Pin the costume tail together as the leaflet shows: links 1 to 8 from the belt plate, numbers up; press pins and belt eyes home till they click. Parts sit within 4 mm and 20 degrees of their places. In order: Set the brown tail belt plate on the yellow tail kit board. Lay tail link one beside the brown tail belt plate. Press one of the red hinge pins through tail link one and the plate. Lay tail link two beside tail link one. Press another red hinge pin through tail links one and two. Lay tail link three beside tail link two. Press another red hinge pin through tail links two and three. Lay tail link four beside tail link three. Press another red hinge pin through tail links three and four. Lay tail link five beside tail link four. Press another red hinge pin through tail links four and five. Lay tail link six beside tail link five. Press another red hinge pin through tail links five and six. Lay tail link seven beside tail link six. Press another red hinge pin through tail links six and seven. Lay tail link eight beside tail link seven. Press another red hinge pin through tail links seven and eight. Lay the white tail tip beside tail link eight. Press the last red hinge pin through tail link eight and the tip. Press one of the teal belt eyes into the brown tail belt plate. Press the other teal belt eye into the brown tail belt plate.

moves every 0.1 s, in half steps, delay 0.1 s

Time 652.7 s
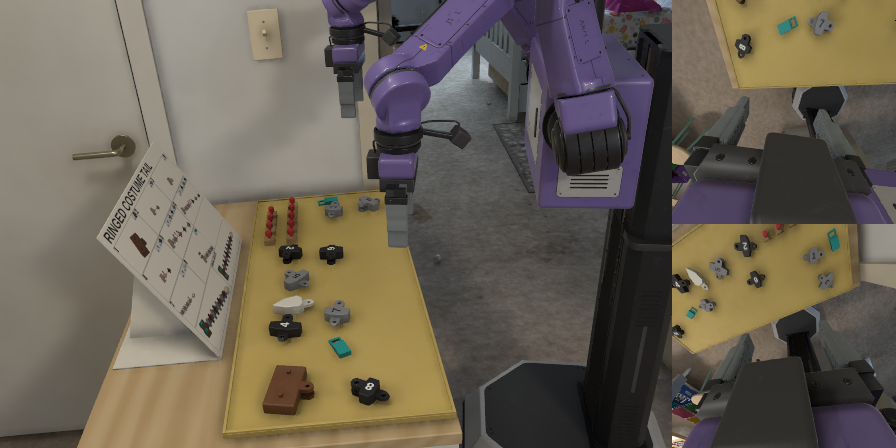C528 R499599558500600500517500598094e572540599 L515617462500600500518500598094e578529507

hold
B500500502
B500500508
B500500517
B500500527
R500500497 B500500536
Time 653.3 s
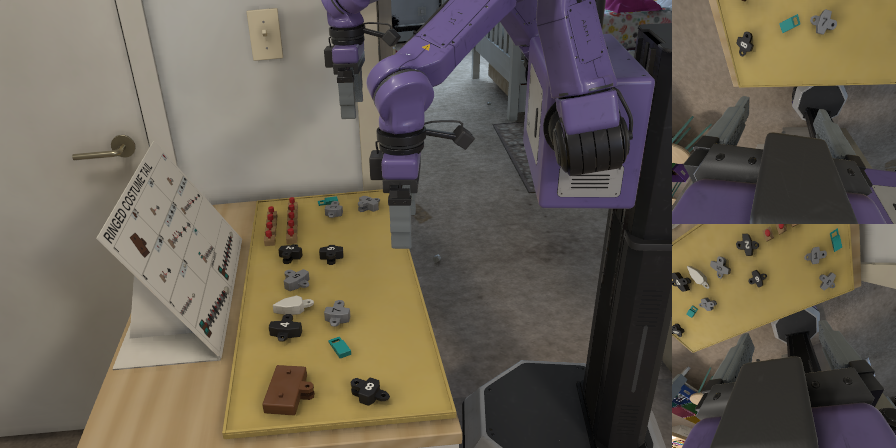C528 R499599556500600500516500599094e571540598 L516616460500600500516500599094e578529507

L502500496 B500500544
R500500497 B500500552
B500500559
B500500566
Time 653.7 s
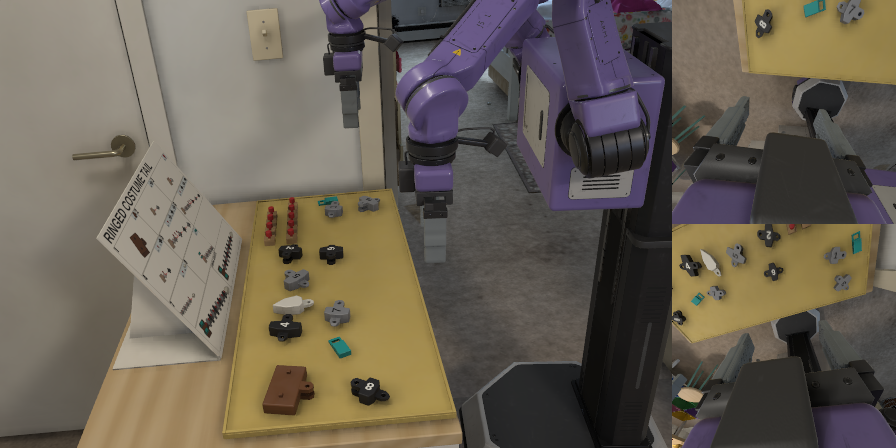C528 R499599541500600500504500600094e566540592 L527617449500600500504500600094e583529502

B500500572
R502500499 L503500500 B500500577
B500500582
R502498499 L503500500 B500500585
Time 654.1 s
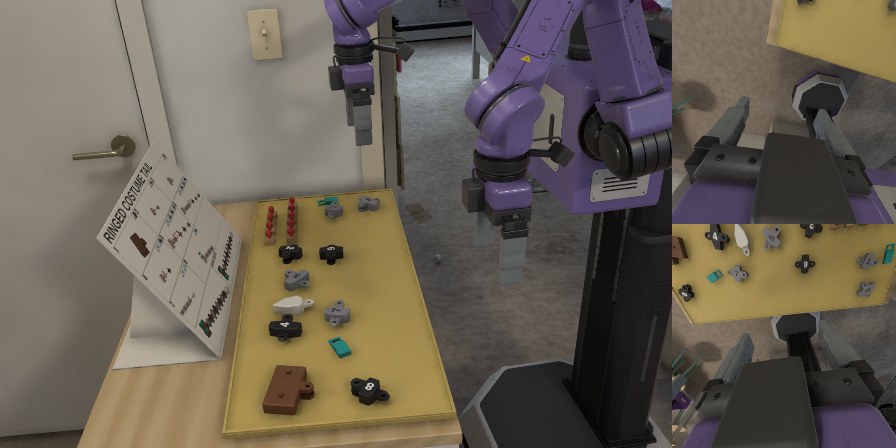C528 R502599518500600500485500599094e558540581 L548617432500600500485500599094e593529495

R502498499 B500500588
B500500590
B500500591
B500500591
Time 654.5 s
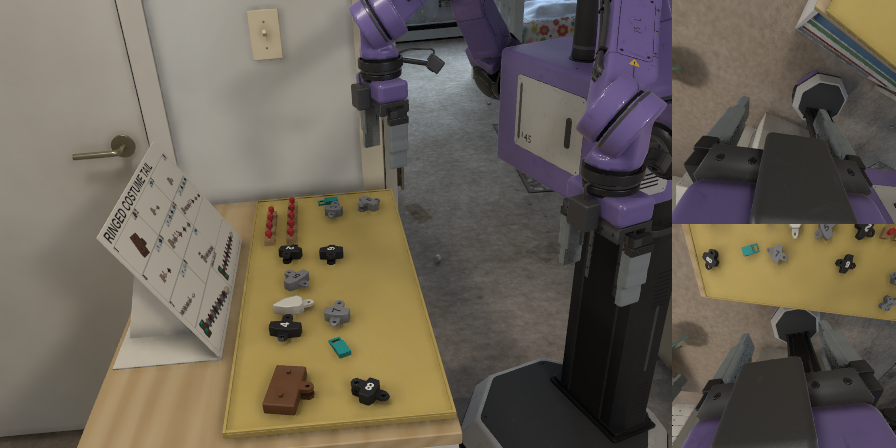C528 R513599490500600500462500592094e552540564 L578617418500600500462500592094e606529490

B500500590
B500500588
B500500585
B500500581
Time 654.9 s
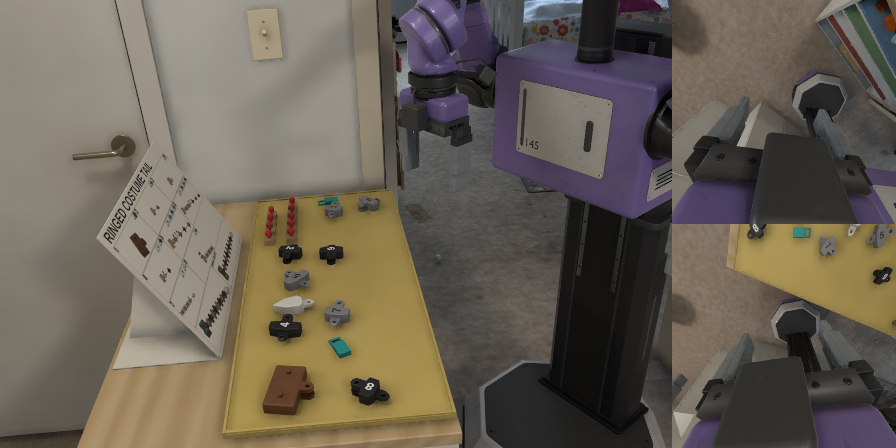C528 R530599465500600500440500580094e550540547 L611617411500600500440500580094e620529488

B500500577
B500500572
B500500566
R498500501 B500500558
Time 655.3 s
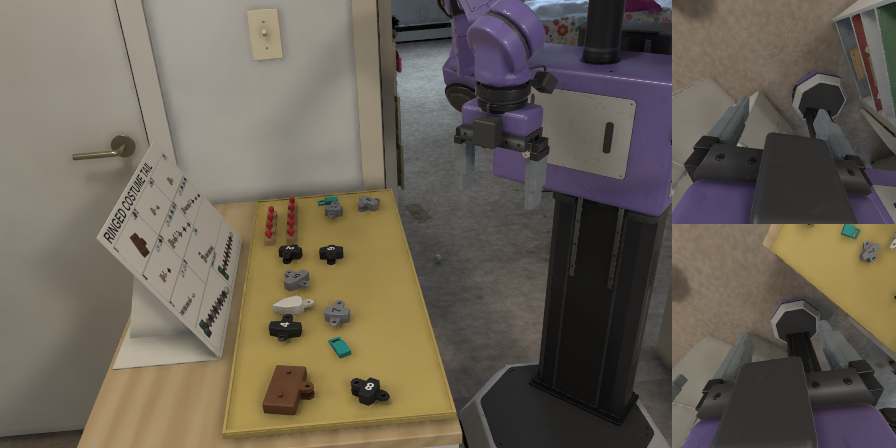C528 R550599447500600500424500565094e551540531 L640617412500600500424500565094e633529489

B500500550
L497500500 B500500543
R497500503 B500500535
B500500526
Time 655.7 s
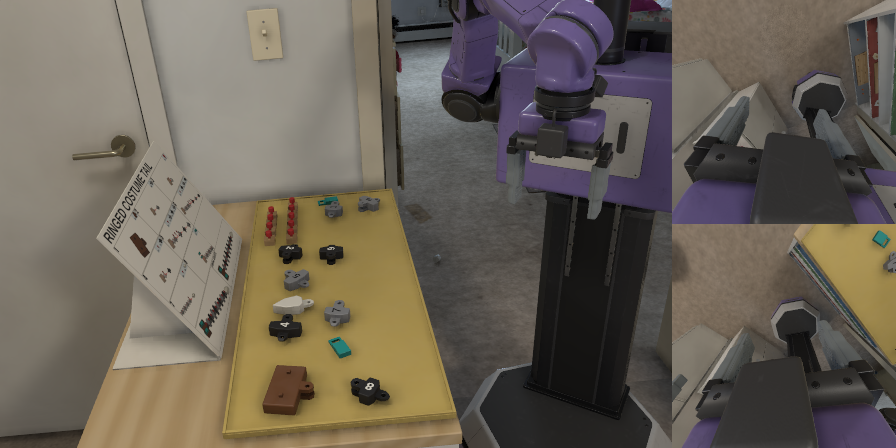C528 R564599439500600500416500555094e554540521 L658617416500600500416500555094e641529492

L497500500 B500500516
R496500501 L496498501 B501500508
B507500502
L497498500 B521500500
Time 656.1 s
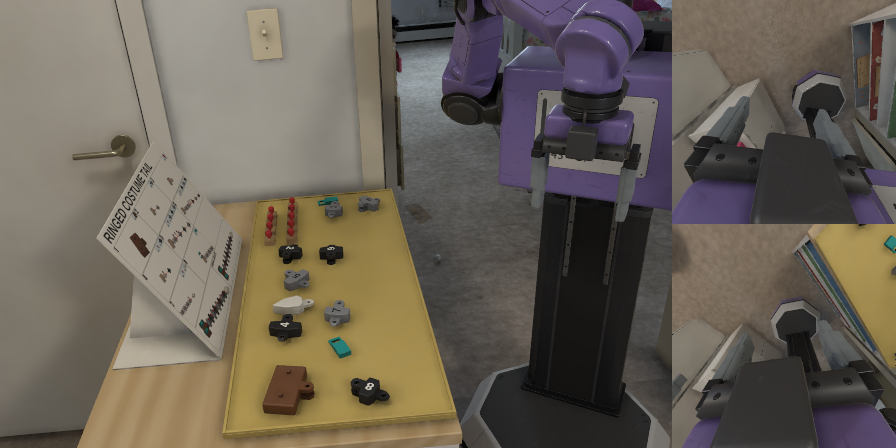C528 R571599435500600500413500549094e556540518 L666617418500600500413500549094e644529493

B537500499
B551500499
B559500499
B560500499
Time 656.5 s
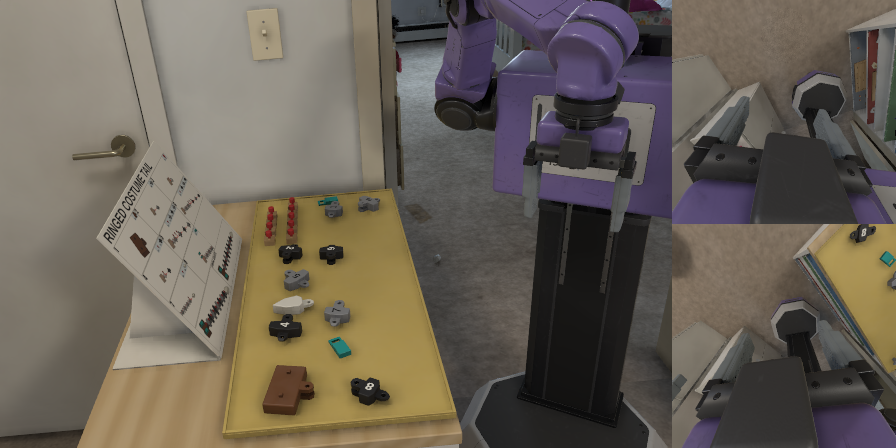C528 R565599425500600500413500549094e550540507 L660616408500600499413500549094e638529482

B555500499
B545500500
B530500500
hold
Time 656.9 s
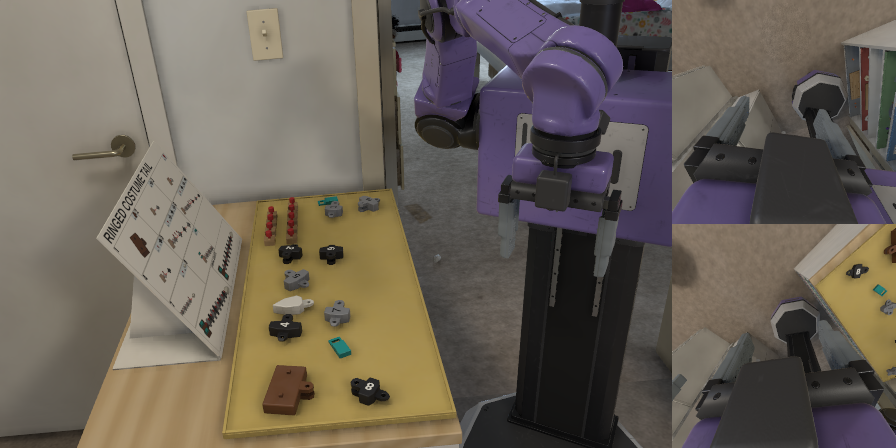C528 R554600407500600500413500549094e539540488 L650617390500600500413500549094e627529463

B503500495
R506494510 B499500489
B500500480
R496502498 L495502497 B499500472
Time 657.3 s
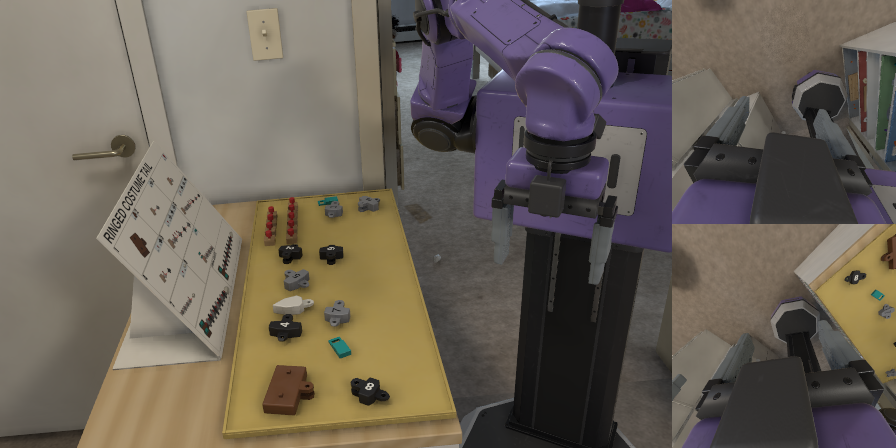C528 R551599403500600500413500550094e537540486 L647617385500600500413500550094e625529459

B500500463
B500500455
R498498504 B500500448
B500500442
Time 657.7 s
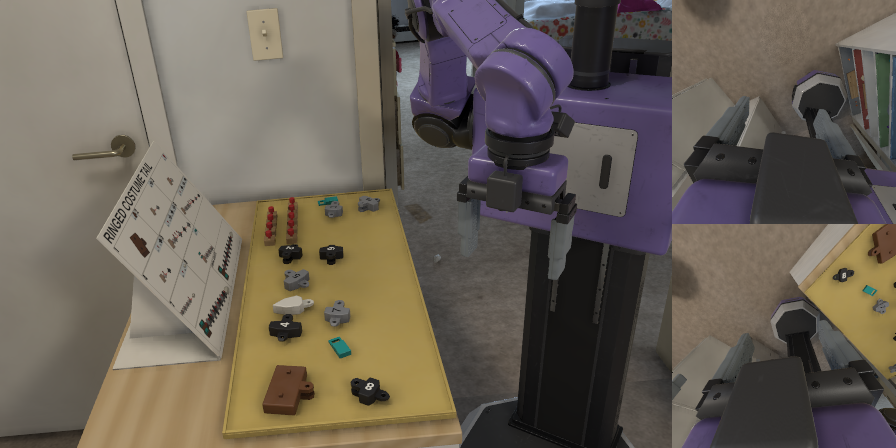C528 R542599407500600500418500557094e534540492 L636617382500600500418500557094e620529458

B500500436
L497500500 B500500430
B500500424
B500500420
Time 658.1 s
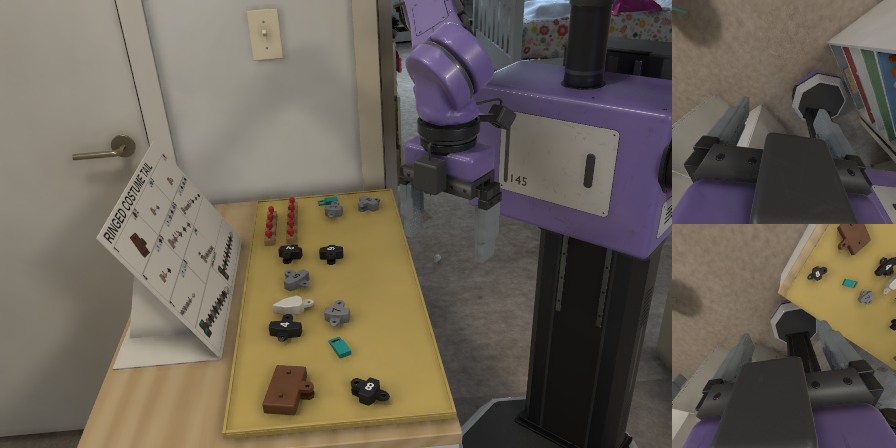C528 R523599421500600500430500571094e532540504 L610617378500600500430500571094e610529456

L498498501 B500500416
R500500503 L498498501 B500500413
B500500411
B500500409
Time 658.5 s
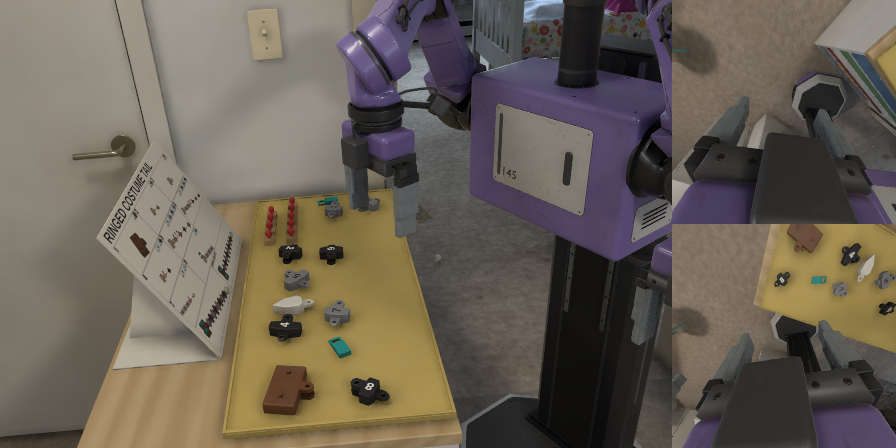C528 R504599441500600500448500585094e531540521 L579617380500600500448500585094e596529456

B500500408
B500500408
B500500409
B500500410
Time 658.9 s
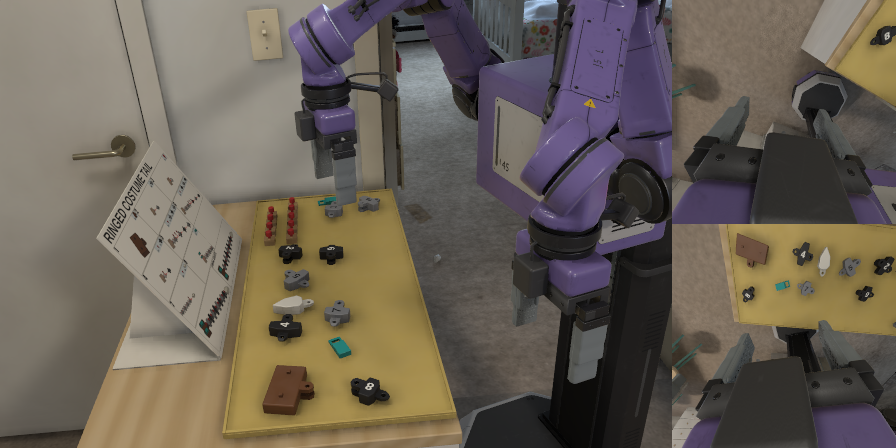C528 R489599469500600500471500596094e535540539 L546617390500600500471500596094e582529459

B500500412
B500500415
B500500419
B500500423
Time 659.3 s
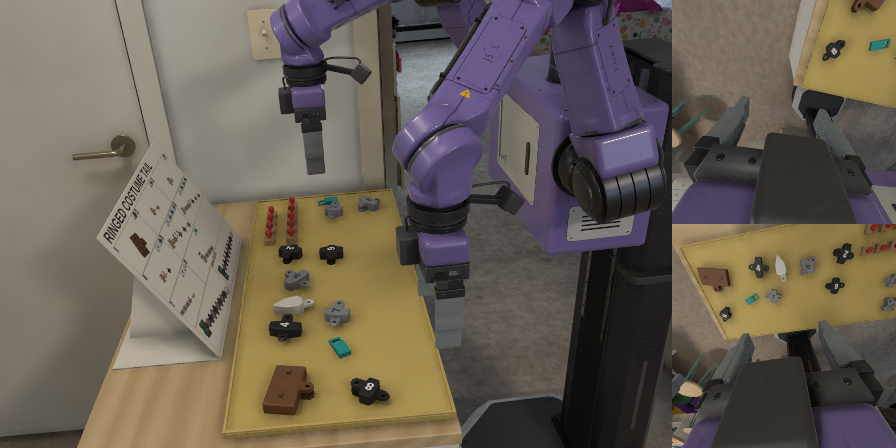C528 R481599497500600500495500600094e543540554 L518617408500600500495500600094e569529466

B500500429
B500500434
L502500499 B500500441
B500500447
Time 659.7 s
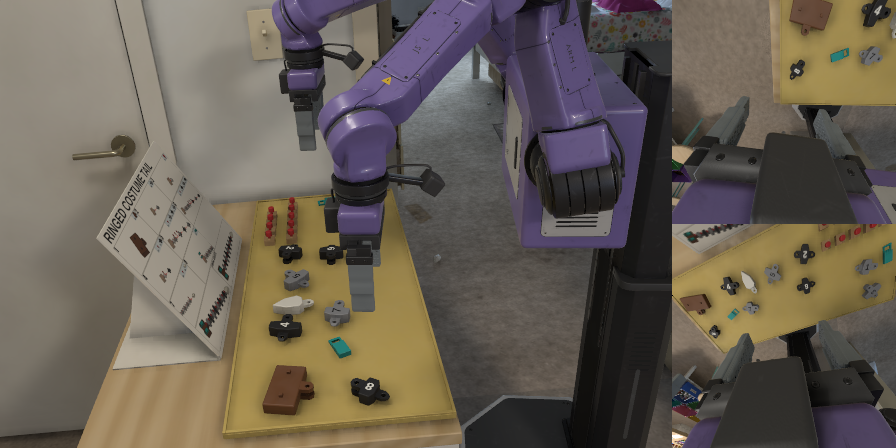C528 R481599522500600500515500599094e552539565 L498616427500600500515500599094e560529474

R500498497 B500500455
L502500499 B500500462
B500500470
B500500478
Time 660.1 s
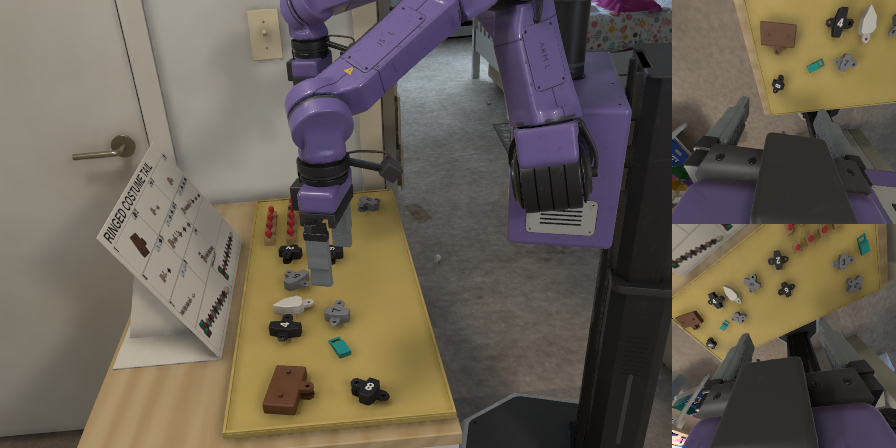C528 R483599538500600500528500596094e560540571 L488616441500600500528500596094e555529479

L500500497 B500500486
R500500497 L502500496
hold
hold
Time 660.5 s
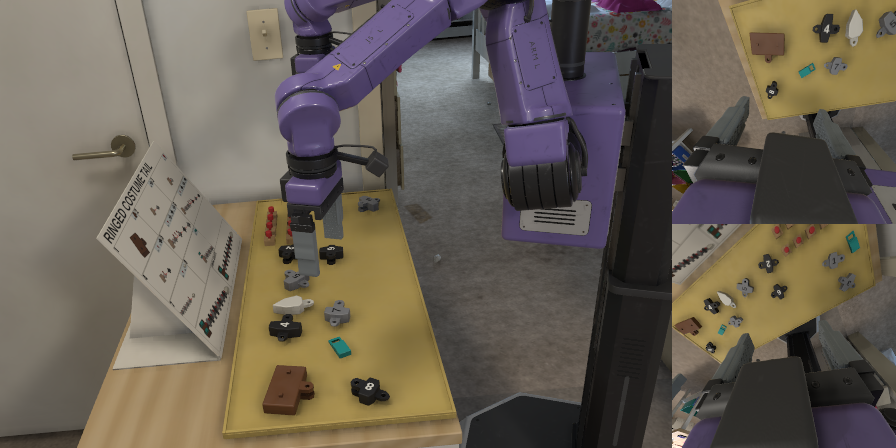C528 R484599543500600500532500595094e562540573 L484616447500600500532500595094e554529482

hold
hold
hold
hold
L502504499500502497500
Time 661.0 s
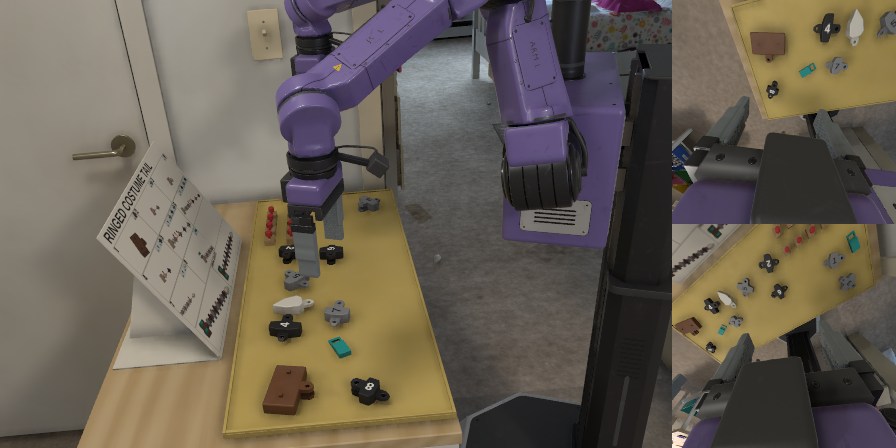C528 R484599543500600500532500595094e562540573 L485617446500600500532500595094e554529481

L505510496501506494500e493498485
L510522494501514489500e484496472
L514534491499522483500e477494454
L518546487499532477500e469494438
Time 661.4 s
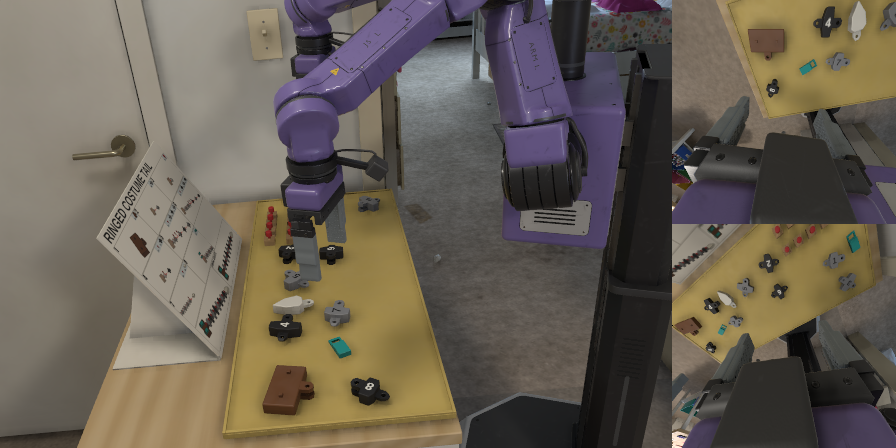C528 R484599543500600500532500595094e562540573 L486618446503600500536499593094e553529480

L518556485501540473500e459496420
L520564483503550469500e452502402
L517570483506558469500e448508387
L513576484508566472500e444520377
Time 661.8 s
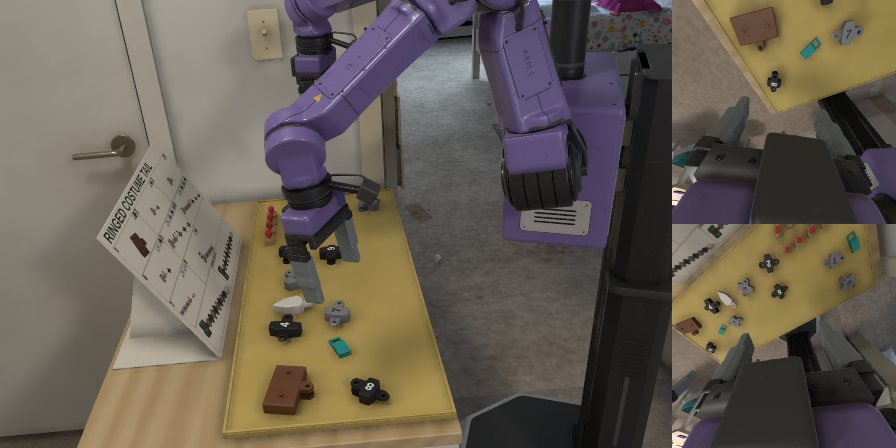C528 R484599543500600500532500595094e562540573 L489627443518598498554491583094e547528468

L501578486509572477500e444532367
L491582489512574483500e446544363
L479582494514576491500e449558360
L467582498517576499500e454570361
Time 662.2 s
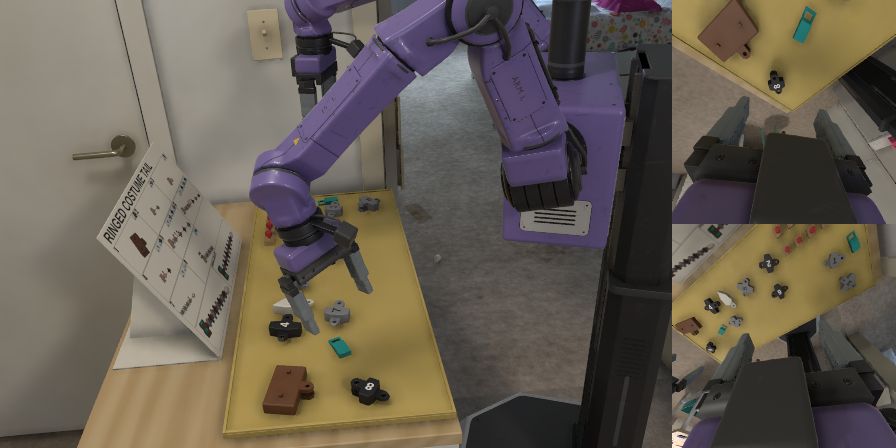C528 R484599543500600500532500595094e562540573 L489639441530595494580479556094e538532448

L457580505518574506500e461582366
L447574508519568513500e469592375
L438568513517560520500e478598386
L436560514518554524500e485598398
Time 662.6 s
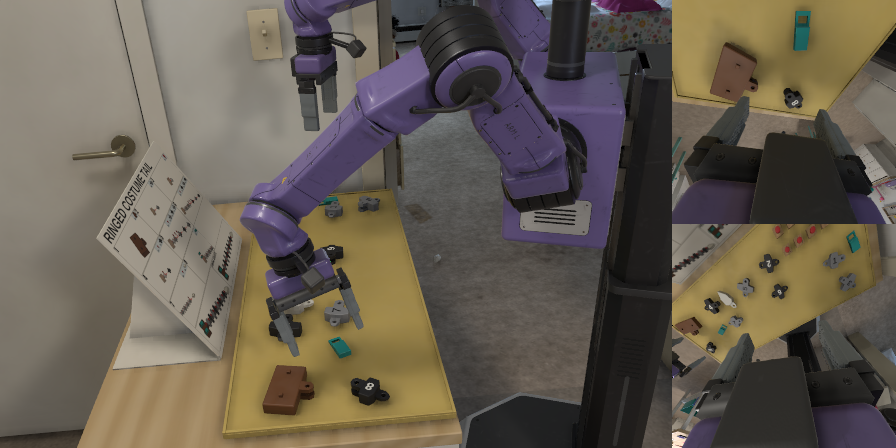C528 R484599543500600500532500595094e562540573 L482652441525597493595477519094e531544427

L435552515515546527500e493596410
L439542514515538527500e498590423
L444534511511528525500e500582438
L452526508509522524500e504568452
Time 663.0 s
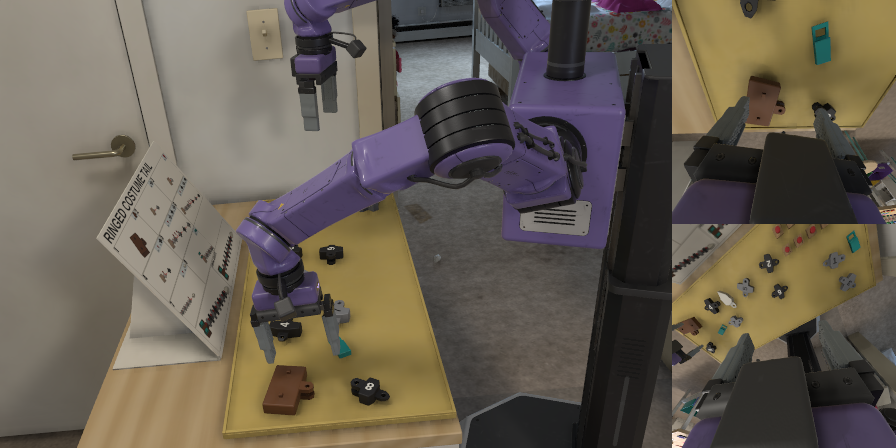C528 R484599543500600500532500595094e562540573 L472660444511599497599489493094e529559412

L463518505507516518500e505554465
L474512503506510513500e506536476
Le504522486
L494502502501502504500
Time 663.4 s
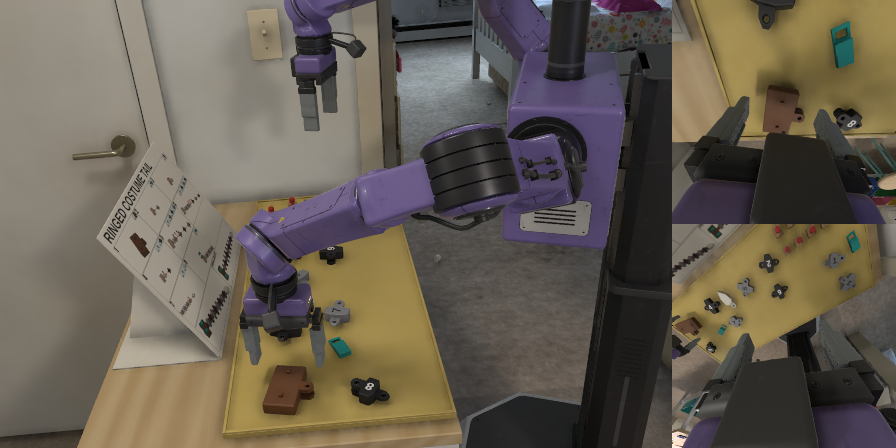C528 R484599543500600500532500595094e562540573 L467663444501600500599499484094e529569406

hold
hold
hold
hold
L500506500500500500469
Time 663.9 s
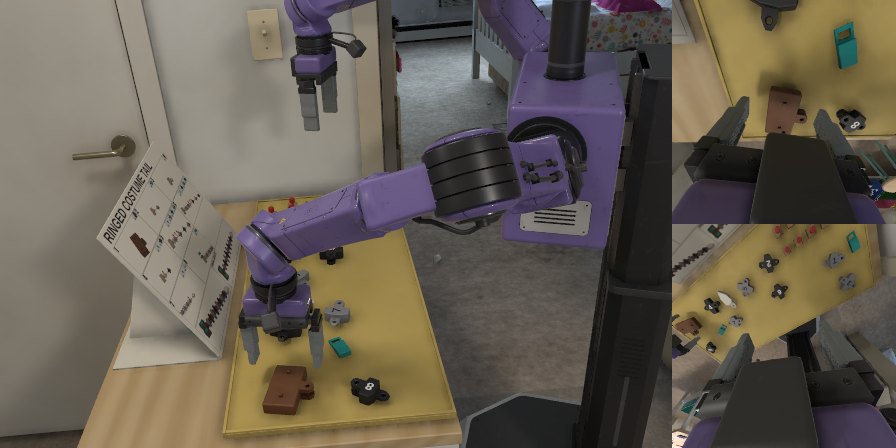C528 R484599543500600500532500595094e562540573 L466663444500600500599500483094e530570405

L500514500
L500526500
L503536500
L503542500
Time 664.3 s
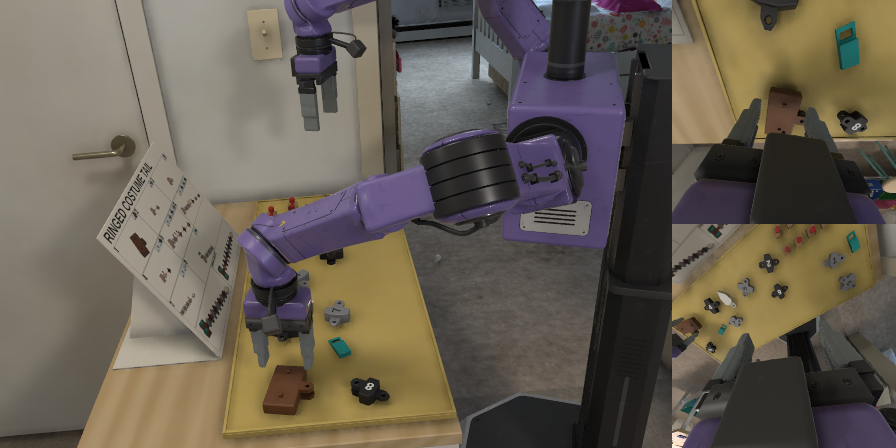C528 R484599543500600500532500595094e562540573 L466665444500600500599500483063e529570405

L501540502e486520502
L501530502e490514501
L500520500500500500474e492514499
hold
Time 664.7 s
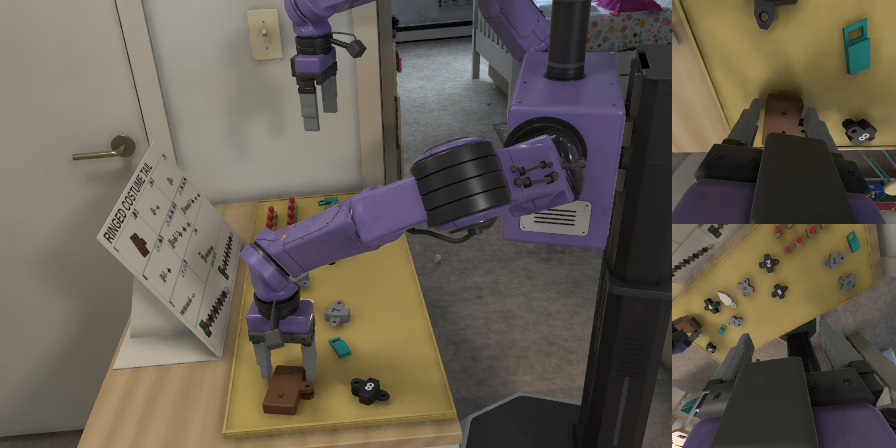C528 R484599543500600500532500595094e562540573 L466671445500600500599500483063e527573406

hold
hold
L500500500
R498500507 L500486500
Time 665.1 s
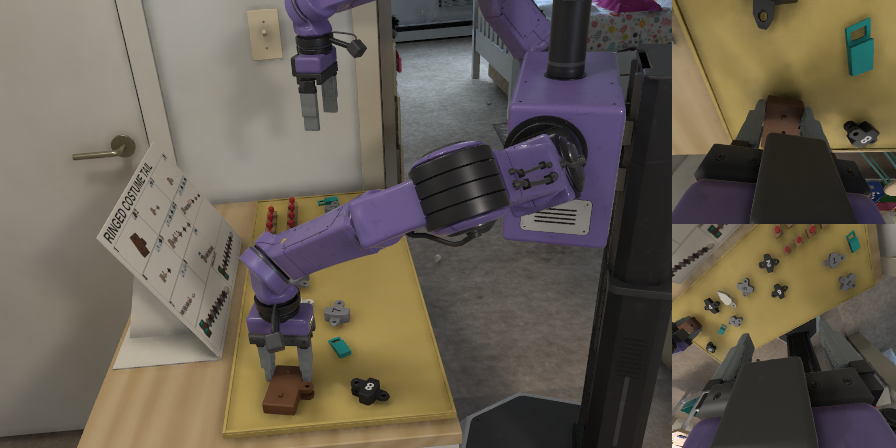C528 R484599543500600500532500595094e562539573 L466672445500600500599500483050e526574406

R494500518 L500466500
R487500550 L501442502
R478500583 L504430507500502500500
R468500621 L511440525499506498500e514474504
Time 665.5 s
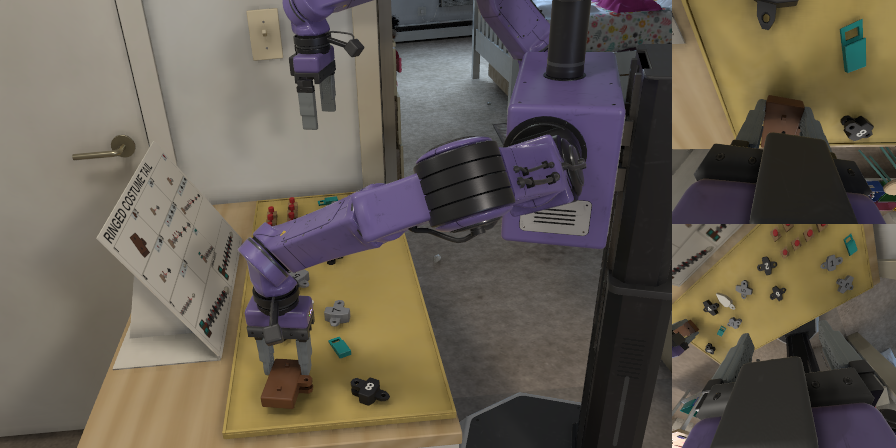C528 R483599546500600500532500595094e562540574 L466667444500600500599500483050e528572405

R459500644 L517460551499514498500
R457500645 L529480588499526498500
R462502633 L539492621500536500500
R473502598 L549496649500544500500e451470557
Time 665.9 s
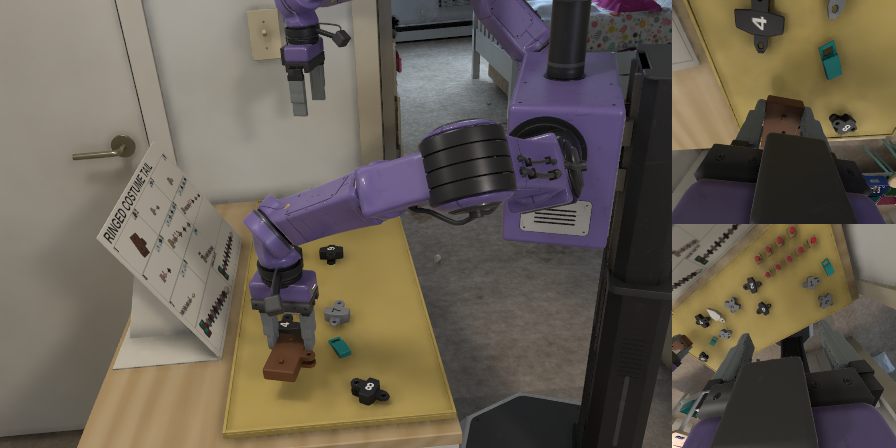C528 R477599567500600500532500595094e559542583 L469661453500600500597500475050e529568407

R486500564 L555498663500548500500
R493498532 L558500670500550500500
L560500672503552500500
L561500673503552500500e437476612
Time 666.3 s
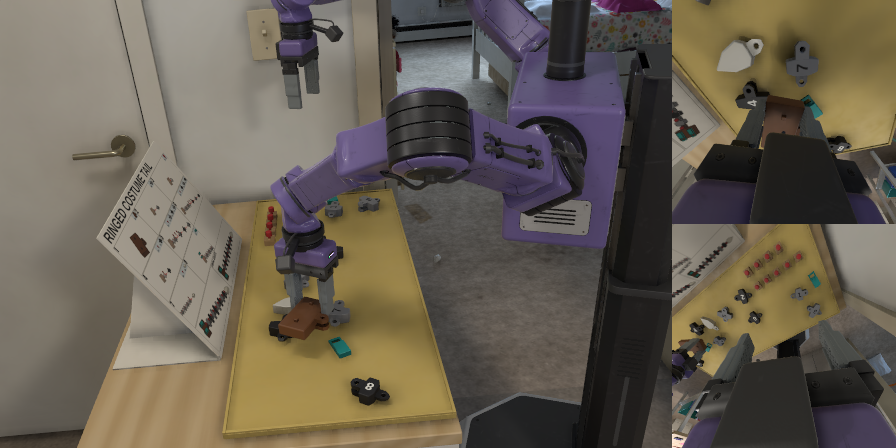C528 R474599578500600500532500595094e557544588 L477660477500600498588499452050e520562418

L560500674503552500500
L560500674503552500500
L560500674502552499500
L560500674503552497500e461504637
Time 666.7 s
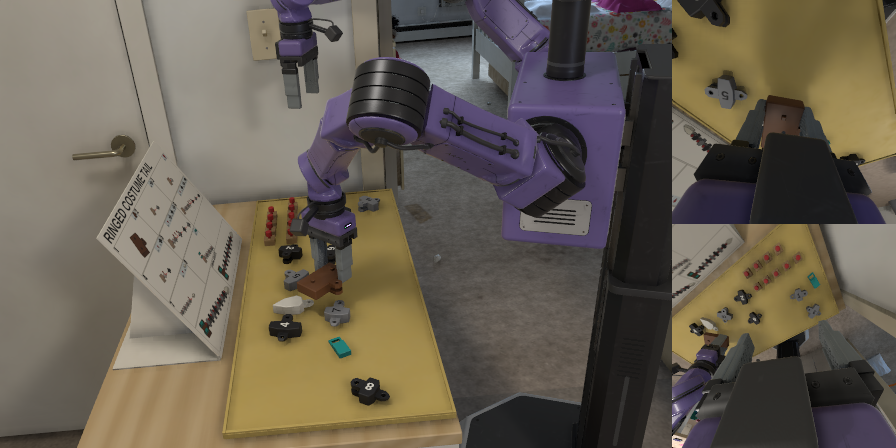C528 R474599578500600500532500595094e557544588 L486660504500600498571499429050e510558437

L560500674503552497500e469514638
L560498674504552499500e476522637
L560498674503550500500e486528639
L560498674503550500500e496534642
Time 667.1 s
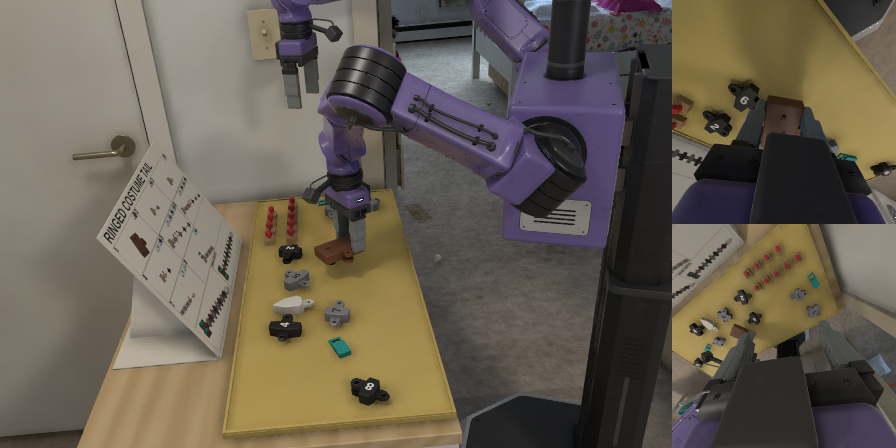C528 R474599578500600500532500595094e557545588 L495661531500600499548499412050e505559459

L560500674503550500500e506542641
L557500671503550500500e513550638
L555504663503548500500
L547518638503542500500
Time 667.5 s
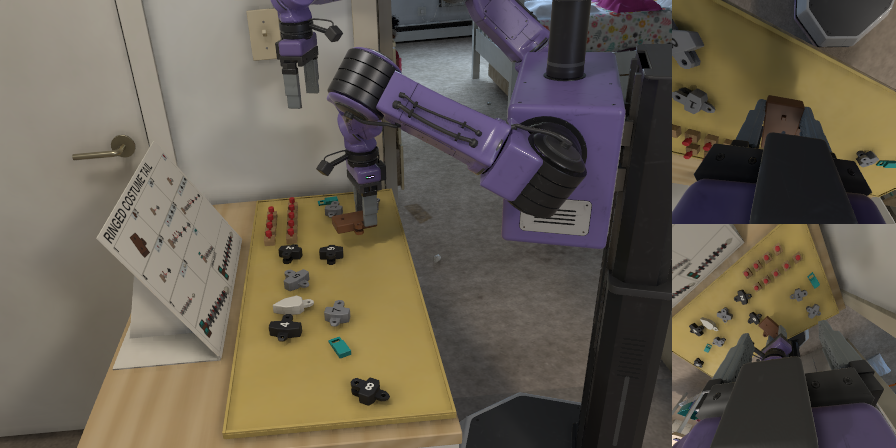C528 R474599578500600500532500595094e557545588 L503661554500600499526499404050e505565481

L536532608503532500500
L522542570503520500500
L511542538
L503530516501504502500
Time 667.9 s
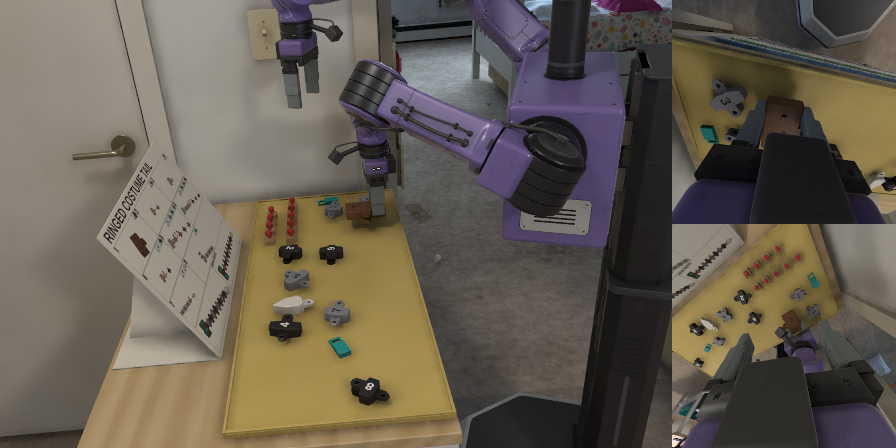C528 R474599578500600500532500595094e557544588 L510665574501600499506499400050e508574498

hold
hold
hold
hold
L497508500
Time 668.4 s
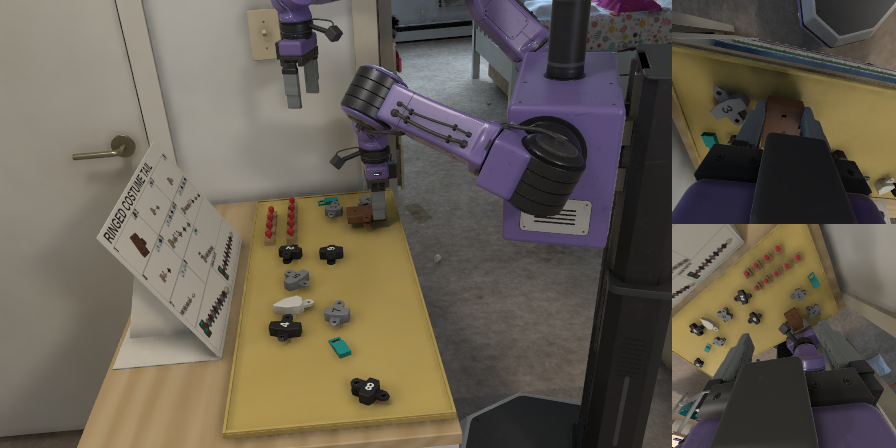C528 R474599578500600500532500595094e557544588 L510668575500600499505499400050e509576500

L497516500501498502500
L500520500
L500520500
L500514500
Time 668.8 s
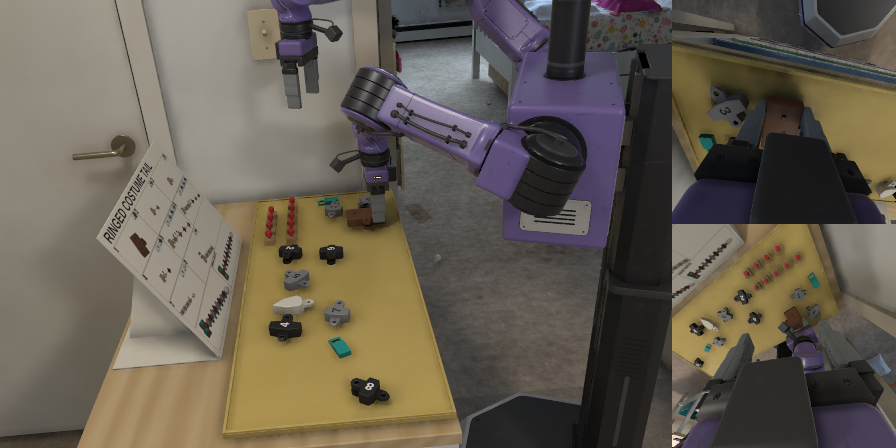C528 R474599578500600500532500595094e557544588 L509671575500600500506500400050e509577501

L500508500500500500510
hold
hold
L500500500
R500502500500500500460 L500498500
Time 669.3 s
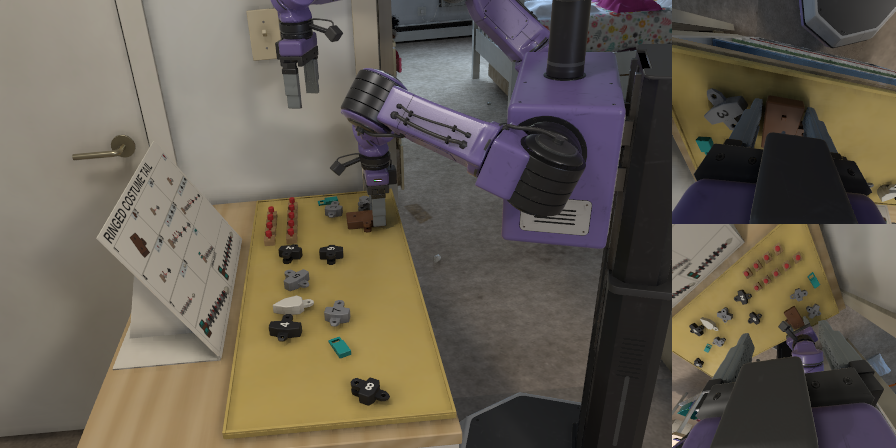C528 R474599578500600500532500595094e557544588 L510672575500600500506500400060e509578501

R501508502500504500500 L500486500
R503520503500514500500 L500470500
R508550509500534500500 L500452497e498478486
R514584514500556500500 L499444493
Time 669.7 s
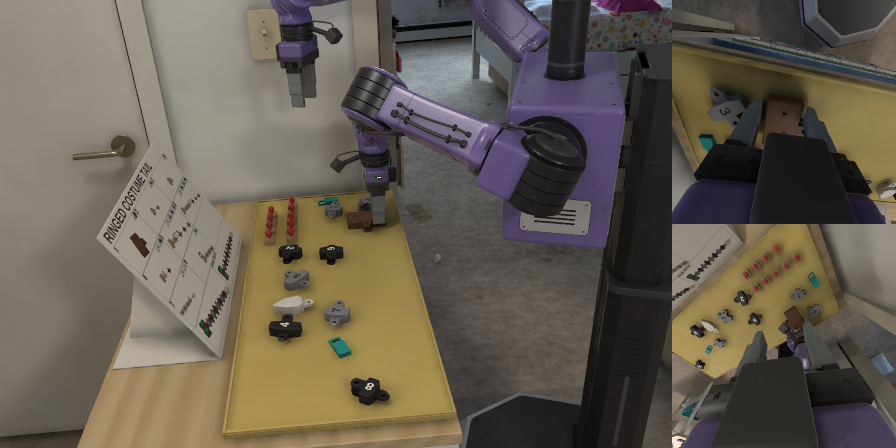C528 R474601578500600500535500594054e557544588 L509670575500600500506500400060e509577501

R519622520500580500500 L499452474
R523648525500596500500 L497466450
R526664528500608500500e488508486 L495480413
R527670529500612500500 L492486384
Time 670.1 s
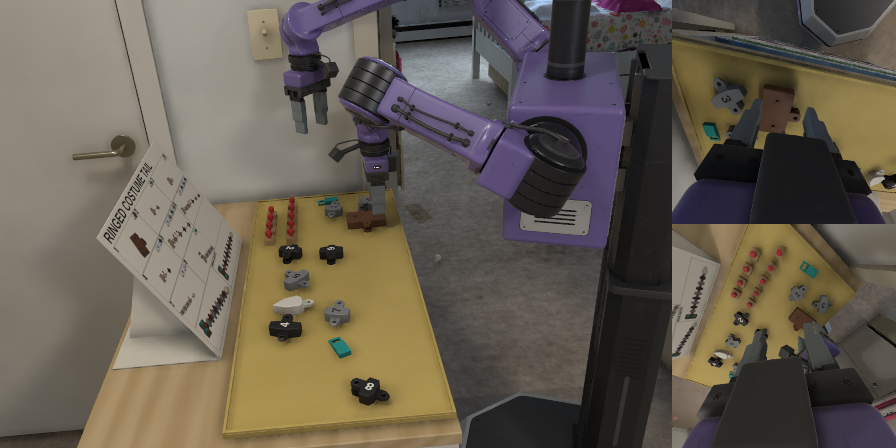C528 R477619581500600500570500571054e558544587 L509663571499600500506500400060e508572496

R527672529501614502500 L490488373e474458391
R527670529501612502500 L493490379e480466395
R526660528501602502500 L496492407
R522644526501590502500 L498496439
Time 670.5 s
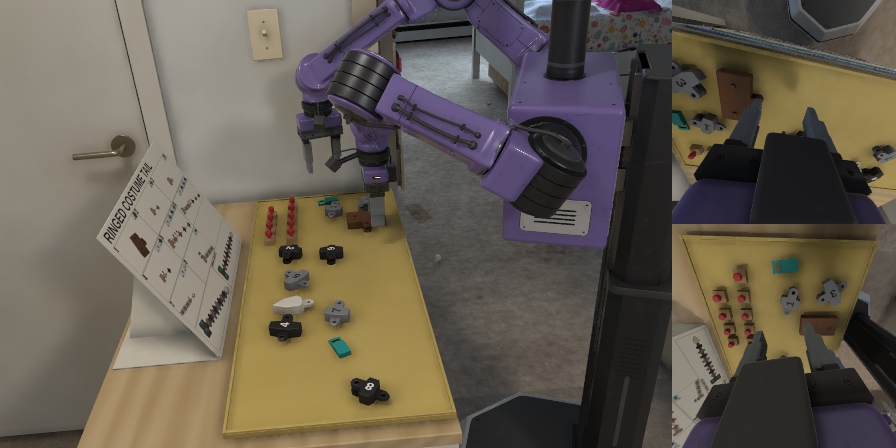C528 R481646586501600500598500518054e554547584 L508661553499600501506501400060e504565481

R515612518500566500500 L500498469
R510580512500542500500
R505544506500522500500
R503520500
